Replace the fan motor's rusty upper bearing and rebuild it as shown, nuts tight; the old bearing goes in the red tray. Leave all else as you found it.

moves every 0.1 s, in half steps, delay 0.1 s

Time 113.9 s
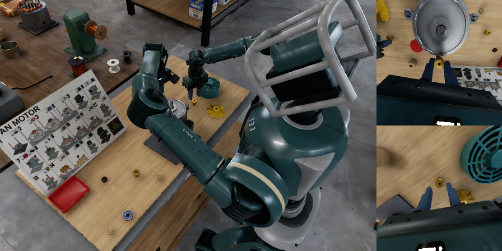C549 R512730492500600500582500557036e584654494 L475692447500600500435500424024e477626373

L500498500502382499500
L500498500502382499500
L500498500502382499500
L500498500502380499500
L500498500503380500500
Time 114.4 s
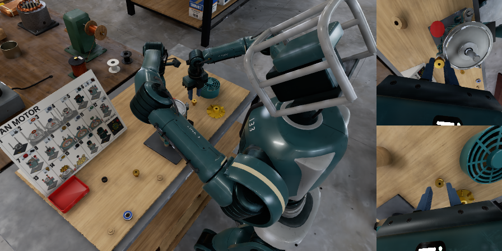C549 R512730492500600500582500557036e584654494 L475692447500600499549499413024e480621374

L500498500503390500500
L500498500503430500500
hold
hold
L500498500500500500500
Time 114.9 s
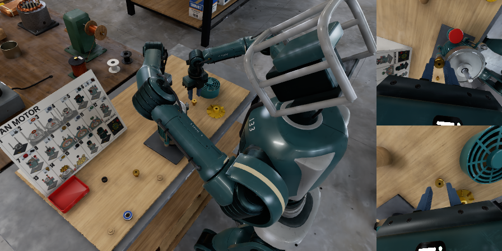C549 R512730492500600500582500557036e584654494 L475692447500600499586500450024e481619374

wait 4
L500496500
hold
hold
L499496498501510502515
L499496498500526500509
L502498499500560500500e496502498
L502502499500594500500
L500502500498612501500
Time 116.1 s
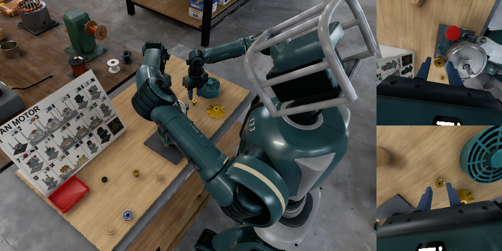C549 R512730492500600500582500557036e584654494 L475691447500600500566500425039e480620373

L500502500498616501500
L500502500498616501500
L500502500498614501500
L500500500500614500500
L500500500500614500500
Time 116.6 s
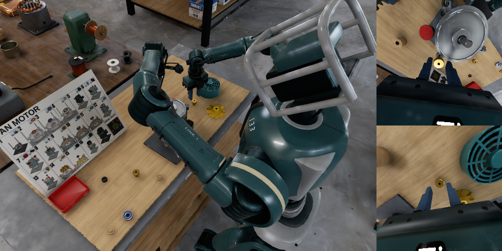C549 R512730492500600500582500557036e584654494 L475692447500600500476500403033e478624373

L500500500498614501500
L500502500498614501500
L500500500500616500500e495508496
L500500500500616500500
L501500502500614500500
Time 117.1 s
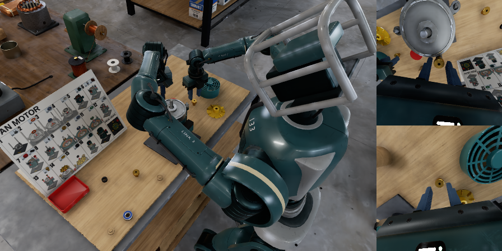C549 R512730492500600500582500557036e584654494 L474692447500600500401500484033e476628372

L500502500498614501500
L500500500500616500500
L500500500500616500500
L500502500498614501500
L500500500498614501500
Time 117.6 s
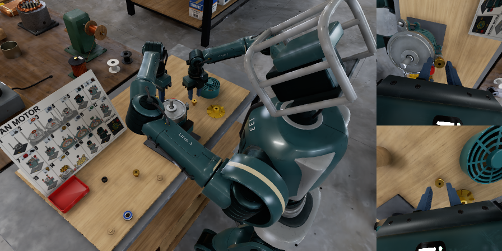C549 R512730492500600500582500557036e584654494 L475692447500600500430500572033e474631372

L500500500500614500500e497506500
L500500500500614500500
L500502500500616500500
L500502500498608501500
L500500500498568501500
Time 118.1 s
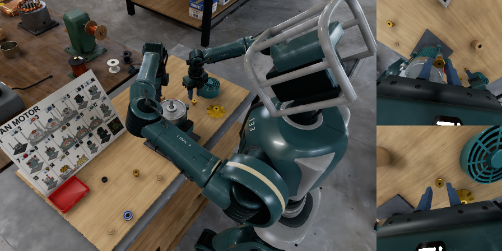C549 R512730492500600500582500557036e584654494 L475692447500600500538500592033e474634372

L500500500500524500500
hold
L500500500
hold
hold
hold
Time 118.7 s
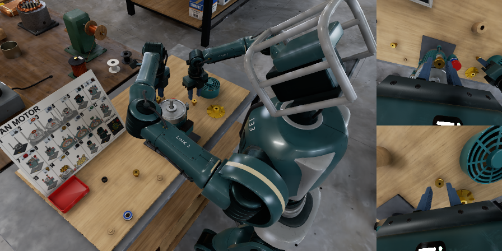C549 R512730492500600500582500557036e584654494 L475692447500600500556500583033e473634372

L501502502
hold
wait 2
L499500498500490500467
L499500498500476500500
L500498500500440500500
